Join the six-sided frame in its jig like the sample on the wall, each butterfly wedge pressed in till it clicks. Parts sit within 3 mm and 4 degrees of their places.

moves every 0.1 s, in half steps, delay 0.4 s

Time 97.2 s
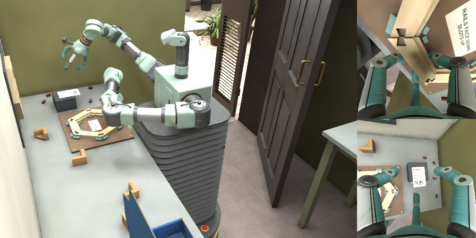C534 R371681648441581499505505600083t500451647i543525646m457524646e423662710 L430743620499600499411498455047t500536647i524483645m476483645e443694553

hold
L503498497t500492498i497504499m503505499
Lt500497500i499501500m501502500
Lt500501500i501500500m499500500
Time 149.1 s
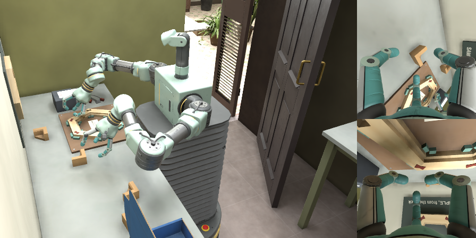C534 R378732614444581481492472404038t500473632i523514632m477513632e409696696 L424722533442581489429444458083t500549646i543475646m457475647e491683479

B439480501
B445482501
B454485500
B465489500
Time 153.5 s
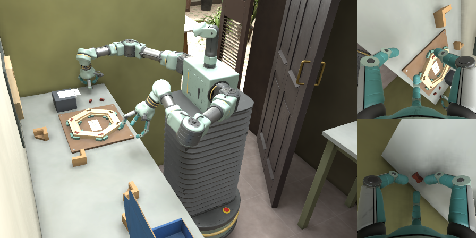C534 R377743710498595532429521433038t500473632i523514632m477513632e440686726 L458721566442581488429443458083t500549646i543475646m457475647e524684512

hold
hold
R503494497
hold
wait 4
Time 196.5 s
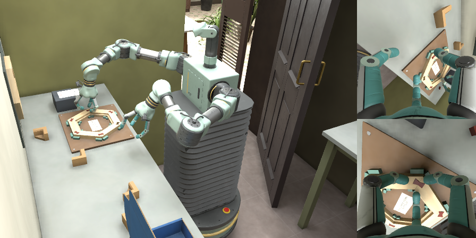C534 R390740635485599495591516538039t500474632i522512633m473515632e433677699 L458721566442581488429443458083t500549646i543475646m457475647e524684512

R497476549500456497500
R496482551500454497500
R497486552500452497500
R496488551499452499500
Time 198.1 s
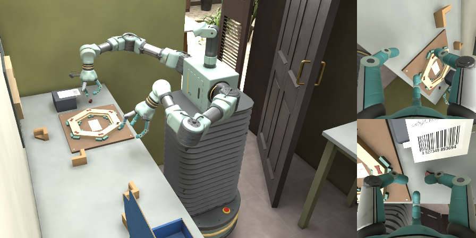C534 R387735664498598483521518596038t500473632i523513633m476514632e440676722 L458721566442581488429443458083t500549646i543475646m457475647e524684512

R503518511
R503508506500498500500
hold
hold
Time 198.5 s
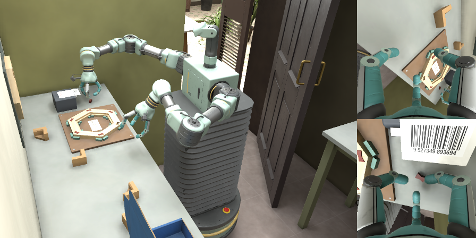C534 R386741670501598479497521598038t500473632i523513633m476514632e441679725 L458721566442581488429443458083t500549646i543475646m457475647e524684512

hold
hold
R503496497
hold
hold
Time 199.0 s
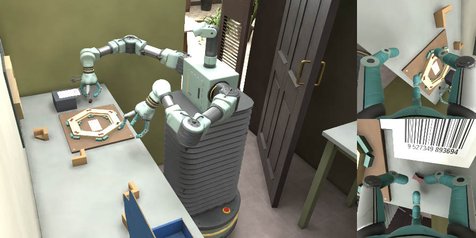C534 R386743671502598479495521598038t500473632i523513633m476514632e441681726 L458721566442581488429443458083t500549646i543475646m457475647e524684512

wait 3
R503510494499502501500t500505500i495498500m504498500
R502522490500506503500
R502530490i496497500m504498500
R502524493t500503500i496497500m504498500
R503516494i496497500m504498500
R504508496t500503500i495498500m504498500
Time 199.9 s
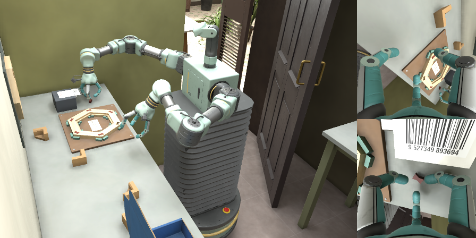C534 R386744670501598479496521598037t500474632i523513633m477513632e441681726 L458721566442581488429443458083t500549646i543475646m457475647e524684512

R503504497t500503500i495498500m504498500
Rt500504500i495497500m504497500
Rt500504500i496497500m504497500
Rt500504500i495497500m504497500
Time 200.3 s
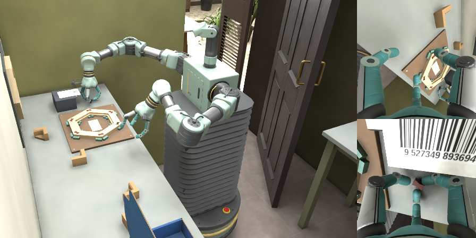C534 R386749669500598479498521598024t500479632i517509633m482510632e441684726 L458721566442581488429443458083t500549646i543475646m457475647e524684512

R503494500t500504500i495497500m504498500
R503492500t500504500i499500499m500501500
R503486500t500499500i498499499m501500499
R504480499t500501498i495498496m505498497
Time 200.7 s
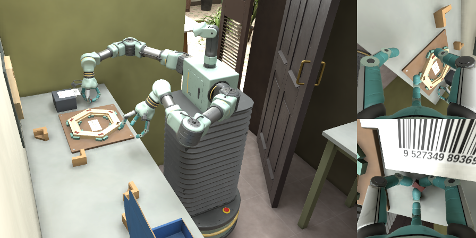C534 R386750669500598479498521598015t500483632i512507633m486508633e441684726 L458721566442581488429443458083t500549646i543475646m457475647e524684512

R504470499t500503497i493496495m508496495
R504464499t500505497i492495494m508495495
R503466500i491496494m508496495
R501472499
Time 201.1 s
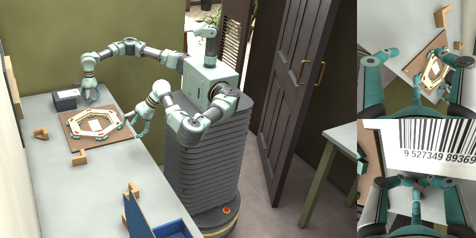C534 R386749669500598479498521598011t500486633i511506633m487507633e441684726 L458721566442581488429443458083t500549646i543475646m457475647e524684512

Rm508498495
hold
hold
R509484495
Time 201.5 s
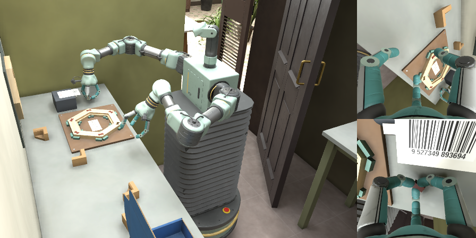C534 R386743669500598479498521598009t500487631i510505633m488505632e441681726 L458721566442581488429443458083t500549646i543475646m457475647e524684512

R514472486
R528458468501502510500
R539454451504504518500
R551456440505506531500e510474510
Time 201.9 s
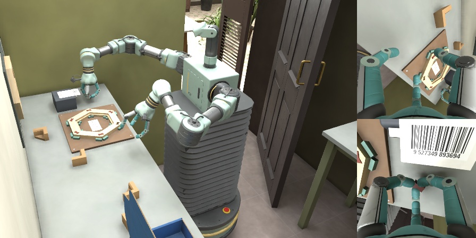C534 R386742669500598479498521598009t500487631i510505633m488505632e441681725 L458721566442581488429443458083t500549646i543475646m457475647e524684512

R555460436503508538500t500502499m509499495e508472506
R560468432500508544500e507478504
R561474428499508545500e499486493
R564482422496506545500e491492479
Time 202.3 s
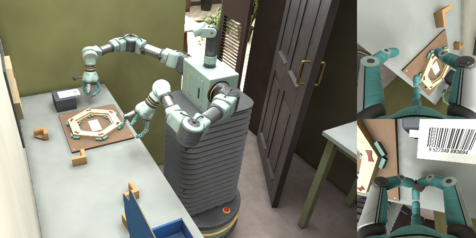C534 R389737664495598480498520598009t500487631i510505633m488505632e442678726 L458721566442581488429443458083t500549646i543475646m457475647e524684512

R567486417490506542500e484492463
R573492408487504527500
R577494402484502510500
R573496406488500487500
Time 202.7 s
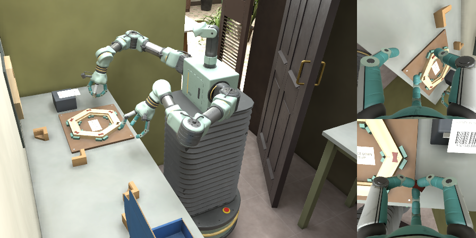C534 R398731653470594482498518598009t500487631i510505633m488505632e443674728 L458721566442581488429443458083t500549646i543475646m457475647e524684512

R566498413492500469500
R559500419500500456500
R557500421504498452500
R559506419508498454500
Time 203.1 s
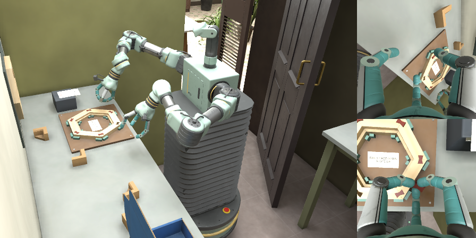C534 R411729635453585476496525597009t500487631i510505633m488505632e439672717 L458721566442581488429443458083t500549646i543475646m457475647e524684512

R559510419511498456500
R560520421512500464500
R556528425511502473500
R542532446507502485500
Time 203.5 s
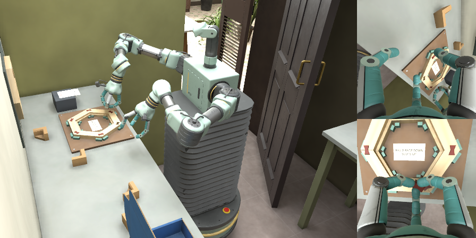C534 R422730620476594477503525597009t500487631i510505633m488505632e435671702 L458721566442581488429443458083t500549646i543475646m457475647e524684512

R526530470
R510518490
Rm510500495
R501500501
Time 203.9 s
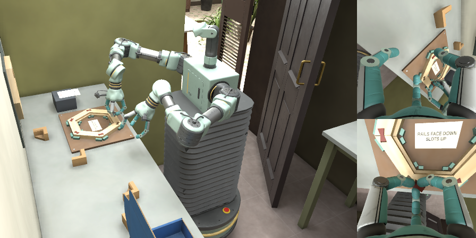C534 R432734608495598483507518598009t500487631i510505633m488505632e433673689 L458721566442581488429443458083t500549646i543475646m457475647e524684512

R501498501t500501500
Ri490497493
hold
hold
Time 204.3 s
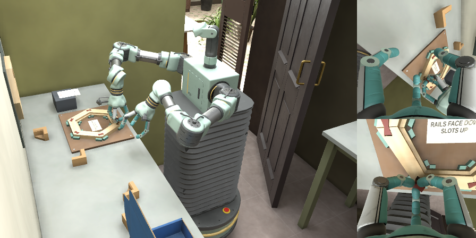C534 R435738604498599485508516598009t500487631i510505633m488506632e433675683 L458721566442581488429443458083t500549646i543475646m457475647e524684512

hold
hold
R500498503
hold
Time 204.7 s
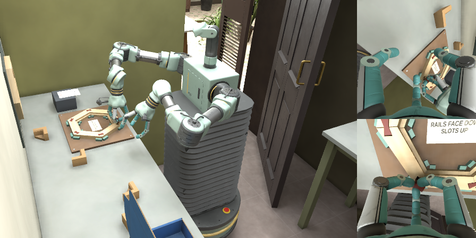C534 R435738604498599484508516598009t500487632i510505633m488506632e433675683 L458721566442581488429443458083t500549646i543475646m457475647e524684512

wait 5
R501500501499508499500
R501504501499516499500
R501508501
R503508503497508500500
R503508503
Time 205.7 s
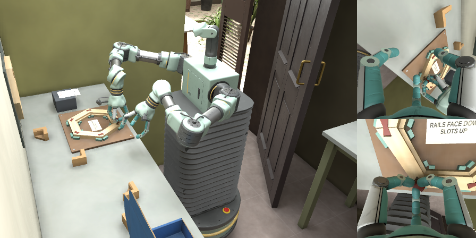C534 R435738604498599484508516598009t500487632i510505633m488506632e433675684 L458721566442581488429443458083t500549646i543475646m457475647e524684512

R503508503
R501508501
R501510501
hold
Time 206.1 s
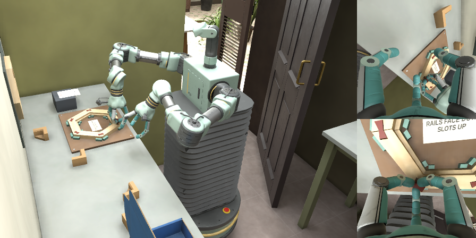C534 R435739604497599484515517598009t500487632i510505633m488506632e433677684 L458721566442581488429443458083t500549646i543475646m457475647e524684512

hold
hold
Ri492498495m507499496
Rt500501500i497499498m503500499
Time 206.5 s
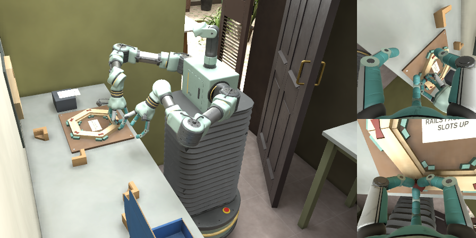C534 R435741605497598483515517597009t500487632i510505633m488506632e432678685 L458721566442581488429443458083t500549646i543475646m457475647e524684512

Rt500499500i501500500m499500500
Rt500498500i502501500m498501500
Rt500496500i503502500m497502500
Rt500495500i504502500m496502500
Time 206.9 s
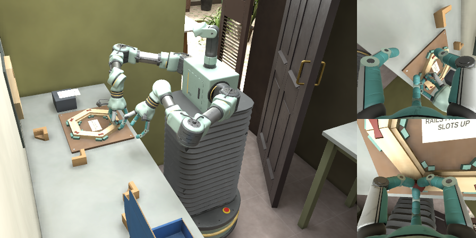C534 R435742605497598483515517597009t500487632i510505633m488506632e432678685 L458721566442581488429443458083t500549646i543475646m457475647e524684512

Rt500498500i505503500m497502500
Rt500499500
Ri502502500
Rm500501500
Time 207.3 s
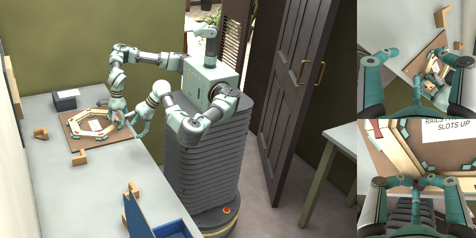C534 R435742605497598483515517597016t500483632i513506633m486507633e432678685 L458721566442581488429443458083t500549646i543475646m457475647e524684512

hold
hold
R503492500t500492501i507505500m493504500
R503486500t500491501m493505500
R503480500
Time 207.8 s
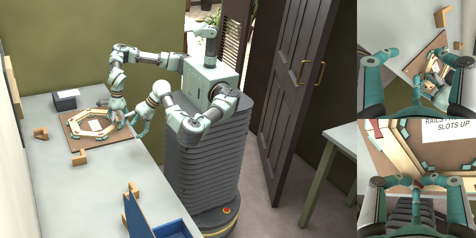C534 R435742605497598483515517597021t500482632i516509633m484509633e432678685 L458721566442581488429443458083t500549646i543475646m457475647e524684512

R501478501t500497500m497502500
R501472501
R501464501
R501454501
R503450500
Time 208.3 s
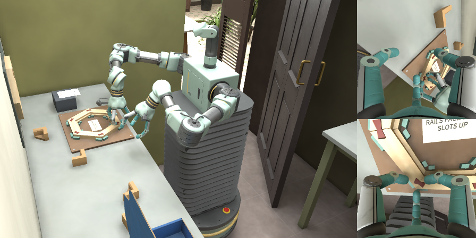C534 R435739604497598483515517597037t500473633i523513633m477513633e433677685 L458721566442581488429443458083t500549646i543475646m457475647e524684512

R503454500
R503464500
R501478501
hold
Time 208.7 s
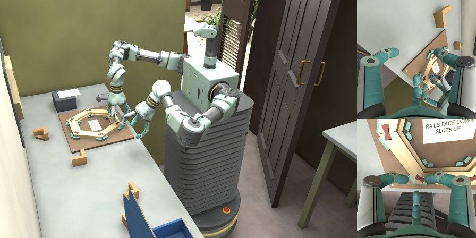C534 R435734604497598483515517597038t500473633i523514633m477513633e433674685 L458721566442581488429443458083t500549646i543475646m457475647e524684512

hold
hold
hold
Rt500506504i496498503m504498503
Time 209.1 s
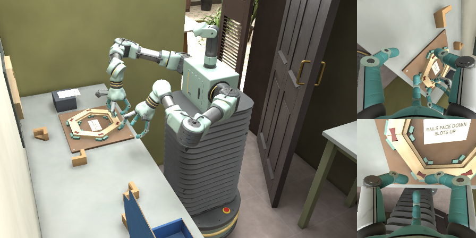C534 R435728604497598483515517597038t500473633i523514633m477513633e434670685 L458721566442581488429443458083t500549646i543475646m457475647e524684512

Rt500525508i496499514m504497515
Rt500543505i491499520m502498521
Rt500553493i493500518m506495518
Rt500538489i491498509
Rt500520490
Rt500504497i496498499m504498499
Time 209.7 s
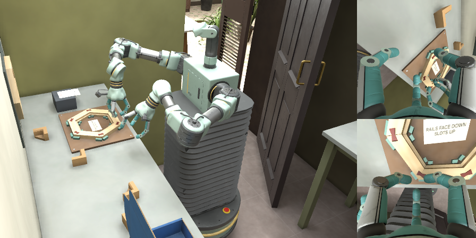C534 R435728604497598483515517597026t500487640i522513642m478512642e434670685 L458721566442581488429443458083t500549646i543475646m457475647e524684512

Rt500496503i496497496m503499496
Rt500488508i497496485m505498485
Rt500477512i501497467m502500467
Rt500477511i504499459m499501459
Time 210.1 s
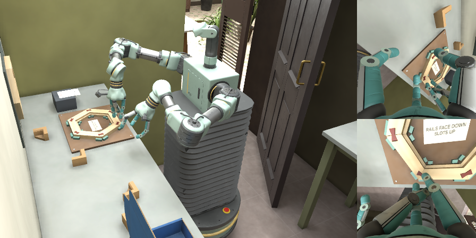C534 R435728604497598483515517597031t500532632i514513656m483509656e434670685 L458721566442581488429443458083t500549646i543475646m457475647e524684512

Rt500480508i508503470m493504468
Rt500484508i504504480m496505481
Rt500491503i503503495m497503496
Ri502501496m498502498
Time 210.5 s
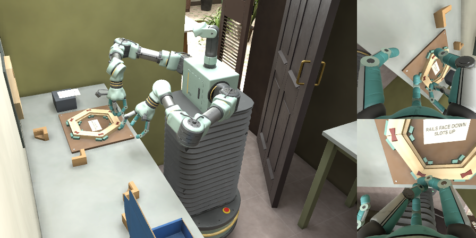C534 R435728604497598483515517597013t500521637i510505635m490504635e434670685 L458721566442581488429443458083t500549646i543475646m457475647e524684512

R501496501m499501498
R503490503t500499501
R503486506
R505500509494508503500
